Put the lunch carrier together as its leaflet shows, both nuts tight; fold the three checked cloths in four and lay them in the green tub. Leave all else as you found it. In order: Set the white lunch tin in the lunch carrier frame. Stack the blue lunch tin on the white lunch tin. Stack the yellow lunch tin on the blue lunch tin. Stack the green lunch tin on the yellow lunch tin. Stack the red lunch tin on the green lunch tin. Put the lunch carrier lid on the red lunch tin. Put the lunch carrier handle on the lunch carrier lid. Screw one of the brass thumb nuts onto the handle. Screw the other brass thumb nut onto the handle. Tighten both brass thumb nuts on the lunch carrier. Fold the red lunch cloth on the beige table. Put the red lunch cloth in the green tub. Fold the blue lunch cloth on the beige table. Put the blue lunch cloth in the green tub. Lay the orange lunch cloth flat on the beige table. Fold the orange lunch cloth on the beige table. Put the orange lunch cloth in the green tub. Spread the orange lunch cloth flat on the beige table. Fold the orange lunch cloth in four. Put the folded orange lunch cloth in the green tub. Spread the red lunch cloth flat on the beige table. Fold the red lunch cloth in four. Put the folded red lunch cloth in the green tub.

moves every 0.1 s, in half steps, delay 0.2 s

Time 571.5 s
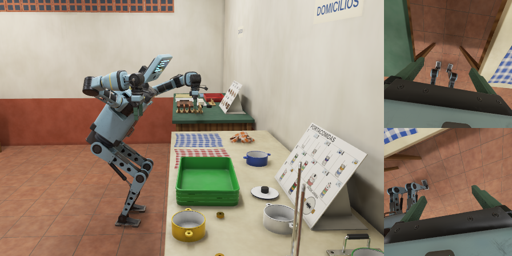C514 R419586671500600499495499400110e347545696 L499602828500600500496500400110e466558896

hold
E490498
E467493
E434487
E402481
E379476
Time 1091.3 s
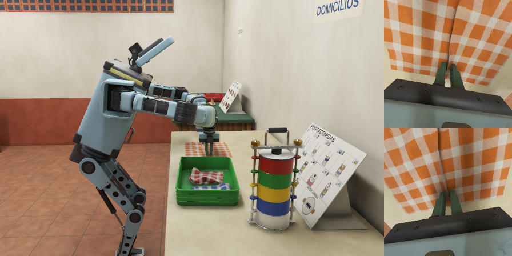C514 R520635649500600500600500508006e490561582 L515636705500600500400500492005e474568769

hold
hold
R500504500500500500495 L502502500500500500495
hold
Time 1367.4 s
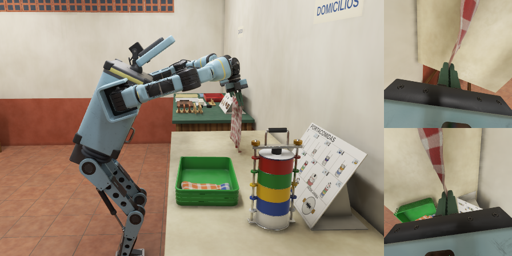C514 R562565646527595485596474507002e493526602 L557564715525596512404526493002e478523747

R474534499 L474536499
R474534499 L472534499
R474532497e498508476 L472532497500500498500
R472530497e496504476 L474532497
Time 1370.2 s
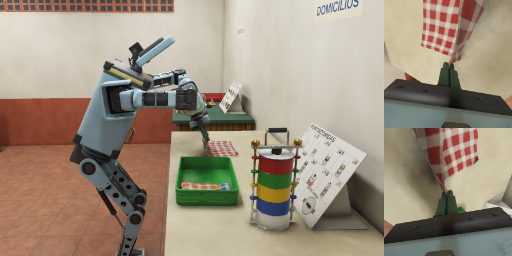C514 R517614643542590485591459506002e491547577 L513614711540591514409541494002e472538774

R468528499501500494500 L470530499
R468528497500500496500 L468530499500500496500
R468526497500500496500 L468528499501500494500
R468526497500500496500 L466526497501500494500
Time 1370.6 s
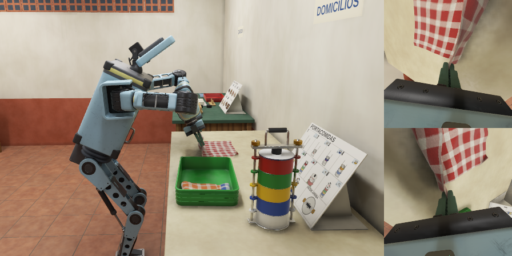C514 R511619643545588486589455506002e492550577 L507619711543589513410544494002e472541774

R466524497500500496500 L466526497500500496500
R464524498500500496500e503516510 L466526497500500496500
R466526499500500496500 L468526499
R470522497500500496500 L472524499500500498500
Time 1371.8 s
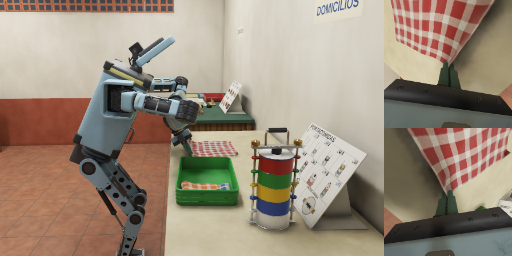C514 R496631642550585486586450506002e492560581 L491632710549586514414550494002e474552772

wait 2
R496500496 L496500504
R493500491500500500531 L493500507500500500531
R495498493 L493496505
R498494498 L498494502
L500496500
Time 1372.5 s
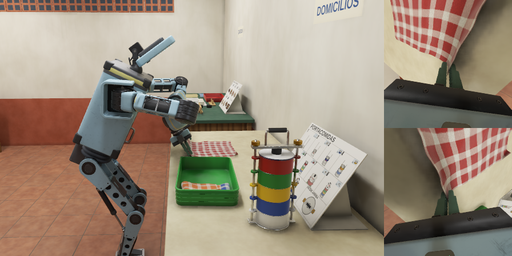C514 R495631641550585486587450506013e492560580 L491632711549586514413550494015e474552773

R498498500
R498498500 L498496500
R498494500 L496492500
R496486500500500502500 L494488499500500502500e500486498
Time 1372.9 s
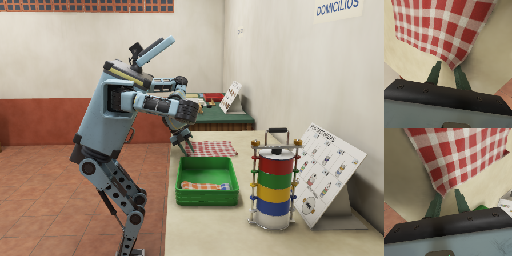C514 R495630641550585486587450506033e492559580 L490630711549586514414550494033e473551773

R492480499502500504500 L492482499500500504500e500478502
R490476499501500506500 L492476499499500506500
R492472499501500506519 L492472499499500508519
R498468502501498508500 L498468498497500510500
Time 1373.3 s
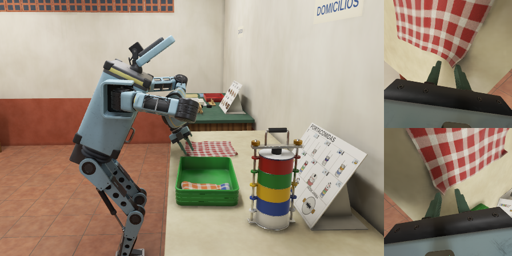C514 R493626640548587487588453506033e492557578 L489627711547588513412548494033e473547773

R504468502503498512500 L502468500497500512500
R512468501504498517500 L512468501496502516500
R520470502504498520500e490466477 L520468500494502520500
R529474507506498523500 L530474499494500522500
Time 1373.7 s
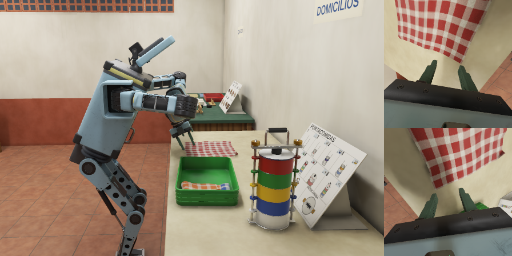C514 R494619641540591489592461506052e490552574 L489620711538592511408539493052e471542777

R537480512506498525500 L538480498494500522500
R545494514506498523500 L545494494494502522500
R548506519506500519500 L551506495494502520500e507504489
R552516521504500517500 L555516493494500518500e512510483
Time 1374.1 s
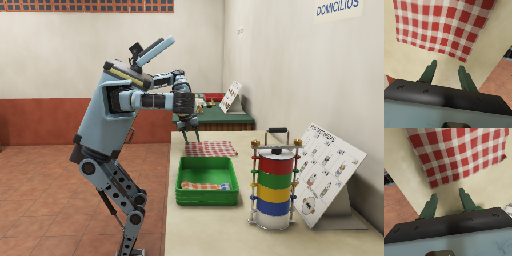C514 R500615643525597493597475506052e489548571 L496615710525597507404525492052e469539779

R556522524504498517500 L557522492496500516500e516514477
R558522524504498517500 L559524492496502516500
R554522521504498517500 L557524494496502516500
R548518519505498513500 L553518493495500514500
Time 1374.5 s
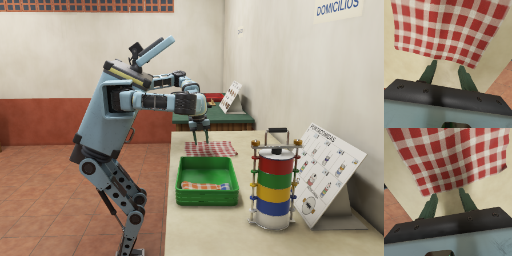C514 R514619648510599497599490506052e491551576 L509620709510599503401510493052e473543774

R541516516505500511500 L543516494497500512500
R529512513503500508500 L530510497497500508500
R517508508502500504500 L518506496
R508504503 L508502499500500500500
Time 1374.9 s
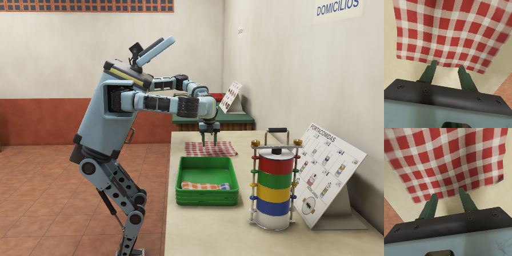C514 R523623651501600500600499507052e493554582 L519623707500600500400500493052e476547768

R502500500500500500500
hold
hold
R500504500 L500506500
R502510498 L500510500
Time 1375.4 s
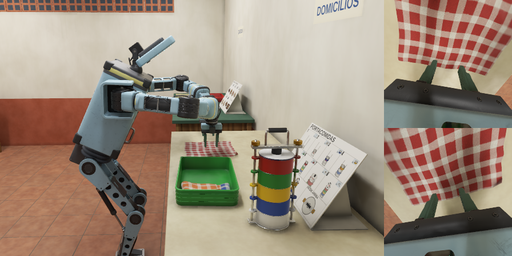C514 R523623652500600500600500507052e493555583 L520624707500600500400500493052e476548767

R503518494 L500518498
R505524494 L500524498
R505530492e500508500 L498530498
R505534492 L498534498
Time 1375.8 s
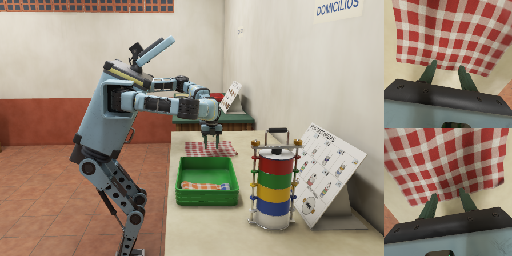C514 R524626651500600500600500507052e493557583 L520627707500600500400500493052e477550767

R505530494 L500534498e503512492
R502526496 L500526498
R500518498 L500518498
R500514500 L500516500
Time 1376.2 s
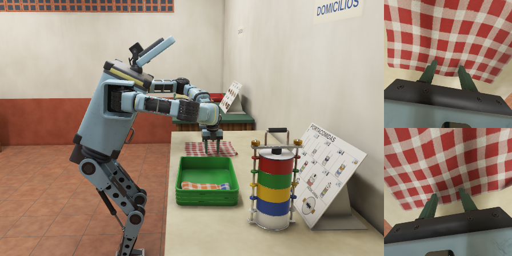C514 R525633650500600500600500507052e493559583 L520634706500600500400500493052e477553765

R500508500 L500510500
R500506500 L500506500
hold
hold
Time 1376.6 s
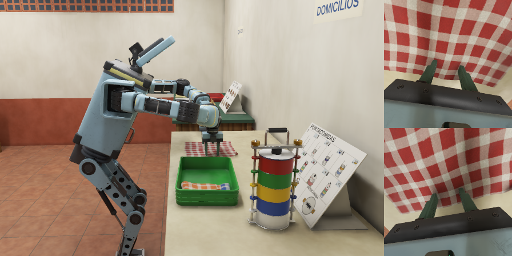C514 R525635650500600500600500507052e493560583 L520636706500600500400500493052e477554765

hold
L500502500
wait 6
R500502498500500500490 L500502500500500500490
R500502498500500500490 L500502500500500500490
R500502500500500500490
L500502500500500500503
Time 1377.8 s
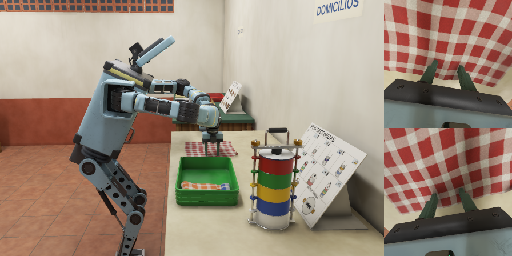C514 R525635649500600500600500507051e493560583 L520636706500600500400500493042e477554765

R500502500500500500495 L500502500500500500493
L500502500500500500490
hold
hold
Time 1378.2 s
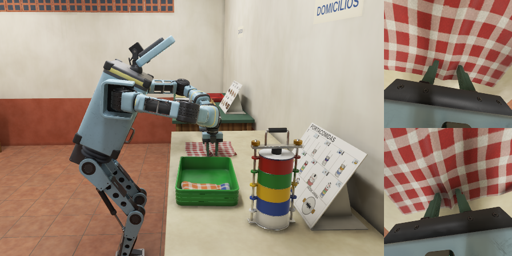C514 R525635649500600500600500507036e493560583 L520636706500600500400500493035e477554765

R500502500500500500490 L502502500500500500493
R500502500500500500490
R500502500500500502503
hold
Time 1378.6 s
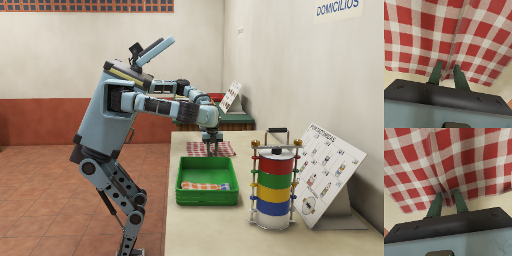C514 R525635649501600500600499507026e493560583 L520636706500600500400500493028e477555765

R502502500500500500490 L500502500500500498492
R502502500500500500490
hold
R500502500500500500503
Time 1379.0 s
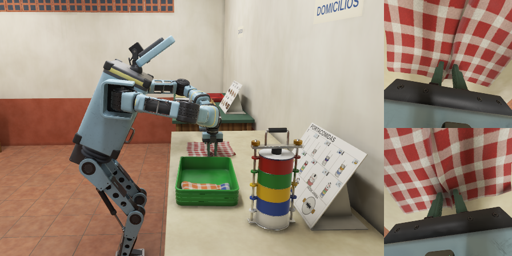C514 R525635649500600500600500507019e493561583 L520636706500600500400500493020e477554765

R500502500500500500494 L502502500500500500492
hold
hold
hold
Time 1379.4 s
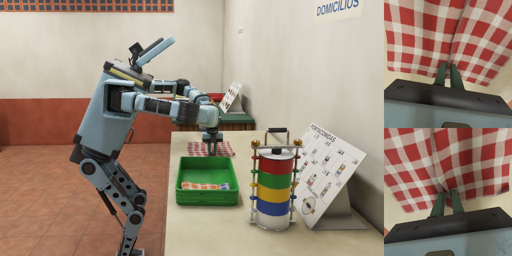C514 R525635649500600500600500507013e493561583 L520636706500600500400500493012e477554765

R500502500500500500494 L500502500500500500496
hold
R500502500500500500504
hold
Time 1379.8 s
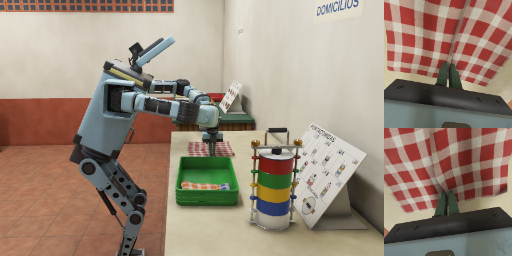C514 R525635649500600500600500507005e493561583 L520636706500600500400500493007e477554765

R500502500500500500495 L500502500500500500495
hold
hold
hold
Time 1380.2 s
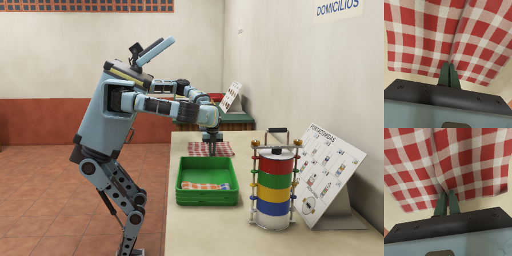C514 R525635649500600500600500507002e493560583 L520636706500600500400500493002e477554765

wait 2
R500496500 L500496502
R500486500 L500486502
R500470500 L500470500
R500458500 L500456498
R500448500 L500446500
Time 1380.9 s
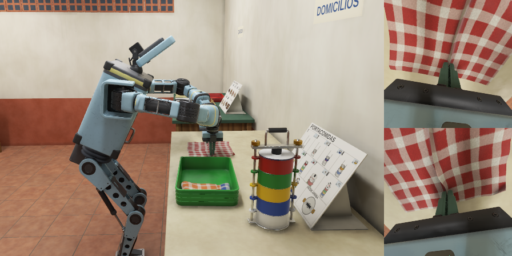C514 R525633649500600500600500507002e493560583 L520634707500600500400500493002e477554765

R500440500 L500440502e495466510
R500438500 L500438502e495462508
R500438500 L500436500e495464506
R500438498 L498438500e496468504
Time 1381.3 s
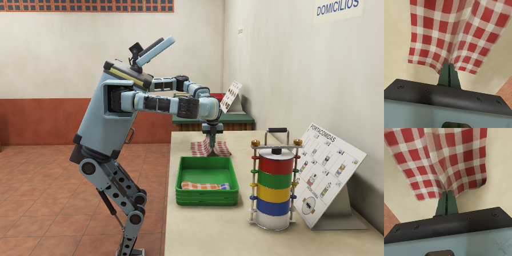C514 R525621649500600500600500507002e493555581 L520622707500600500400500493002e477548767

R502438498 L500438500e493468505
R504442500500498500500 L500442500500498500500e493472505
R508448503500496500500 L498448502500496500500e493474505
R517456508500490500500 L497454506500490500500e493476505
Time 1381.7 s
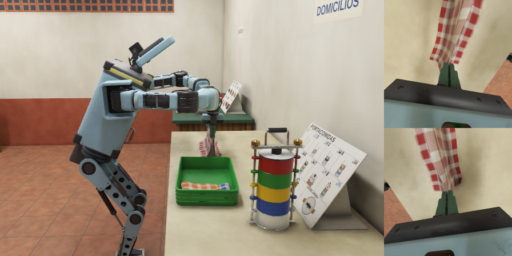C514 R525606649500600500600500508002e492546580 L520607707500600500400500492002e475539768

R525464512500484502500 L497464508500484500500e493478505
R534474519500480500500 L495476508500480502500
R540484522500476500500 L493484509500476502500
R542488524500474498500 L493486509500474500500
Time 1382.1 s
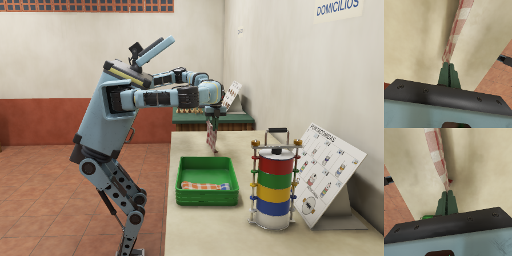C514 R529598651500600500599500516002e493543583 L519599708500600500401500484002e474535769

R542490524500474498500 L493488509500474500500
R542492526500474498500e508494545 L495492510500474500500
R542496526500474500500e509494553 L495498508500474500500
R543500528500472500500 L495500506500472500500
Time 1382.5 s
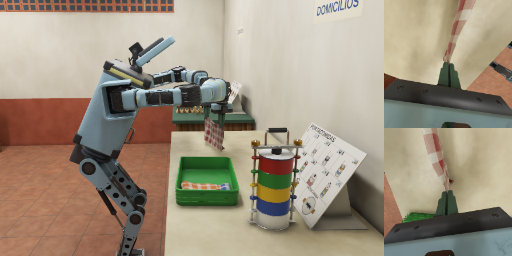C514 R539596657500600500593500537002e496542594 L518596710500600500407500463002e472533772

R541502528500472498500 L496500504500472500500
R539502530500474498500 L496500504500474500500
R539502532500474498500 L498502502498474500500
R539504534500474498500 L498504502498474500500e498494502
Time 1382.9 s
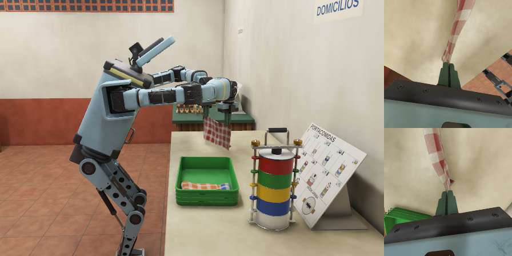C514 R548596663500600500585500553002e497543604 L517596711500600500416500447002e472533773

R539506534500474498500 L498504500500474500500
R533504529500476498500 L498502500500476500500
R528502525500480498500 L498504500500480500500
R520502518500486500500 L500504500500486500500
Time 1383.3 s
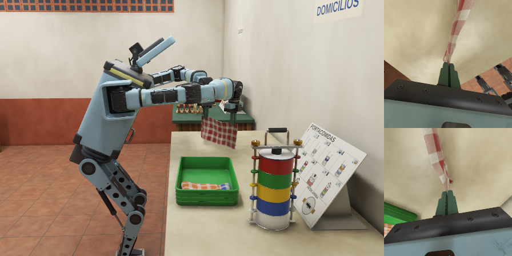C514 R557596670500600500571500570002e495545624 L516597711500600500429500430002e471532773

R513502511498492500500 L500502500500492500500
R506502505498496498500
hold
R502500498
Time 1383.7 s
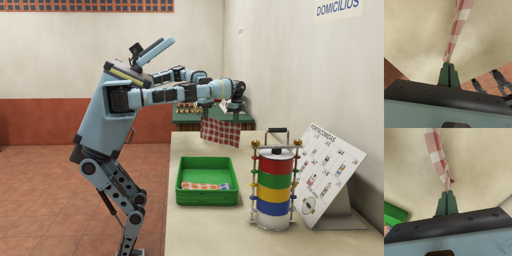C514 R559597673500600500566500575002e491546638 L516598711500600500434500425002e471532773

hold
L500500500
hold
hold
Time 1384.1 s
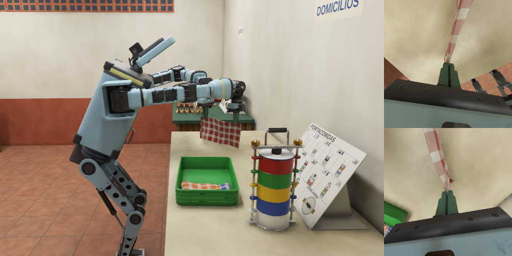C514 R560597673500600500566500575002e491546638 L516598711500600500434500425002e471532773

hold
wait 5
R500504500 L500504500
R500510498 L498508500
R498516496 L496516498
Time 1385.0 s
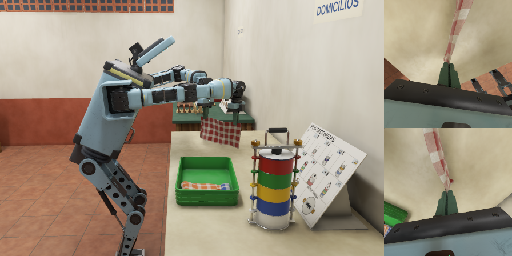C514 R560597673500600500566500575002e491546638 L516598711500600500434500425002e471532773

R495520493502500500500 L495522493
R489522489 L491524487502498498500
R486520483504500498500 L488520483504498496500
R482516478506500497500 L482516478504500496500
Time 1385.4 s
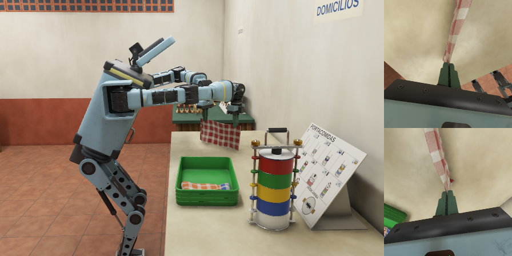C514 R559601672500600500566500575002e493547633 L515602710500600500434500425002e472533773

R478514476507500495500e511498413 L478514476504500496500
R478514476507500495500 L478516476507500495500
R478516478507498495500 L480518478507500495500
R480522478506498497500 L480522478507500495500e510498477
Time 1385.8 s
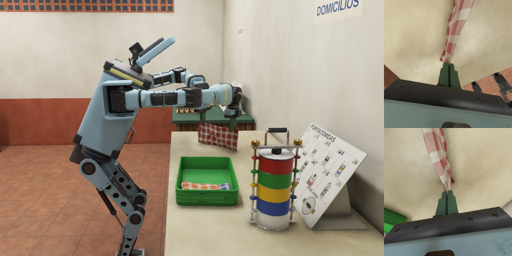C514 R555604667504600504566494575002e497548615 L511605705503600504435505424002e473534770

R482526480509500495500 L482524480507500493500e511498475
R482528480509500495500 L484526480507500493500e511498475
R482528480507500495500 L484528480507500495500
R484528482507500495500 L484528482509500495500
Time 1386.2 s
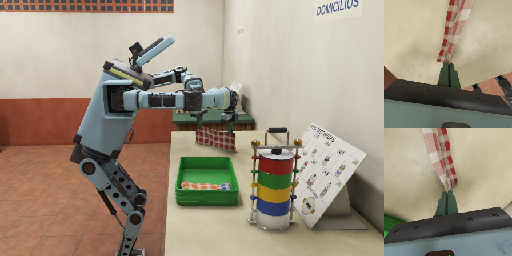C514 R550610662509599510565487575002e496551598 L507611700509599510435513425002e476533764

R486526483509500493500 L484528482509500493500
R486528483509500493500 L484528482507500493500
R484526482509500493500 L484528482507500493500
R484528482509500495500e488510461 L484528482507500493500
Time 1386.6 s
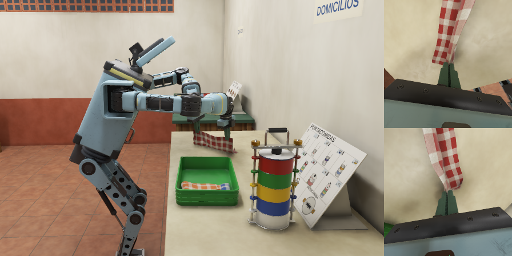C514 R547615659513598515564480574002e495554590 L503616697513598515436520426002e478535759

R484528480509500493500 L484528480509500493500
R484528482509500493500 L484528480509500493500
R484530480509500493500 L484528480509500493500
R484524480509500493500 L484526482507500493500
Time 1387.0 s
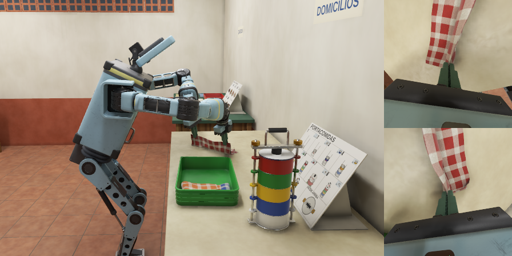C514 R544622655518596521563472572002e493557581 L500622693518596521437528427002e481537752

R482524480507500495500 L484526480507500493500
R482522480507500493500 L482524480509500493500
R484522480509500493500 L482522480509500493500
R484520480509500495500 L484520480507500495500
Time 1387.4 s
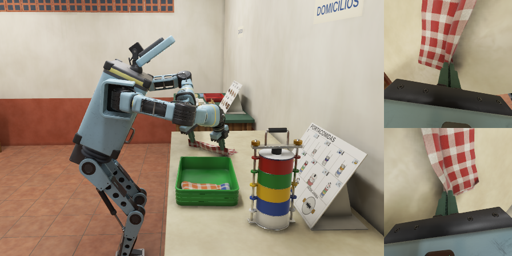C514 R540627650523594526561465571002e489560573 L496628688523594526439535429002e483540743

R485518485507500495500 L486516483507500495500
R489512489504500496500 L489512489
R495506493502500498500 L493508493502500498500
R498502498
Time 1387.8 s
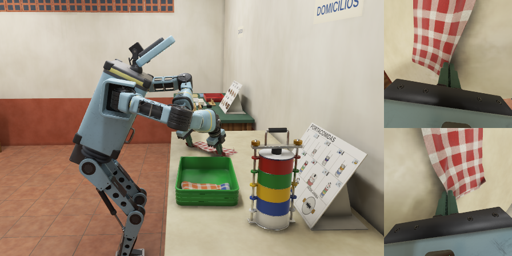C514 R536632646527591532560458569002e484564565 L493632684528591531440542431002e484544734

hold
hold
R498498498500500500531
R496496496
R496496496
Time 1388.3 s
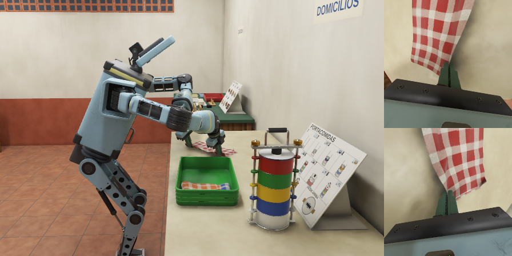C514 R536632646527591532560458568004e484564564 L492633684528591532441542431002e484544733

R498498498
R498496498
R496492496
R493484491
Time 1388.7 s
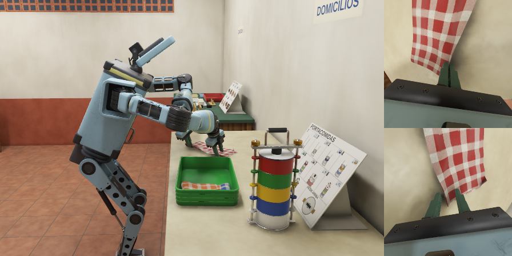C514 R535631645528591532560458568033e483564563 L492633684528591532441542431002e484544733

R491478487
R489472487
R487470487500502500479
R493476493498508504500
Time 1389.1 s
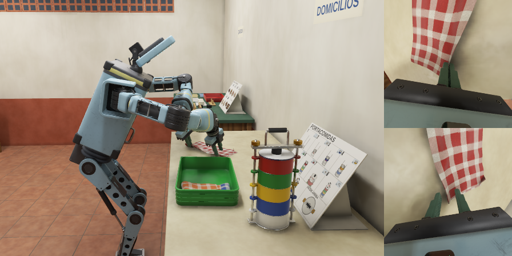C514 R534627643528591532560458568033e481561560 L492633684528591532441542431002e484544733

R502484502495512508500e511480511
R514492519495520512500
R523500528493526513500
R527504533492530515500
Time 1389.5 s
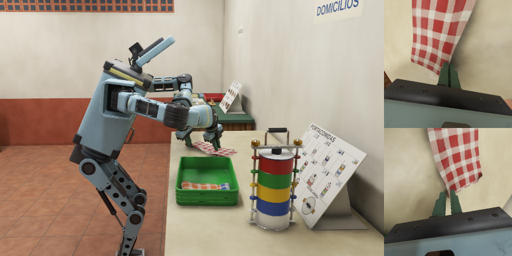C514 R533623642527592528566461565012e483558562 L492633684528591532441542431002e484544733

R529506535492530515500
R529506537492530517500
R527506537490532517500
R527506537490532515500
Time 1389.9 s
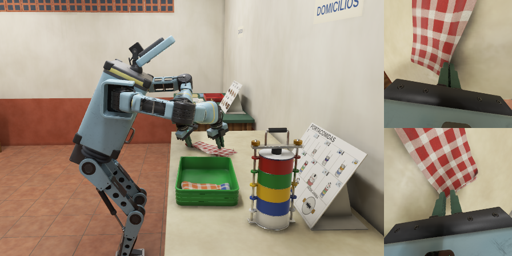C514 R539624650521596518582473550012e491559577 L492633684528591532441542431002e484544733

R527506537490532515500
R529504537492532515500
R529504537492530515500
R525504535492528515500
